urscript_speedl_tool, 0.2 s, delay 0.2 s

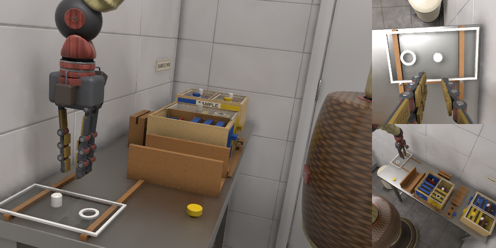R -193 268 674, 0 100 1, -96 0 26, 28. Base. Camera 349, 3 24 97, 99 -11 0

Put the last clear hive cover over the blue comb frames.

speedl(in_tool([0.035, 0.008, 0.010, 0.00, 0.00, 0.00]), a=5)
rq_move(202)
set_base([0.000, 0.000, 0.00])
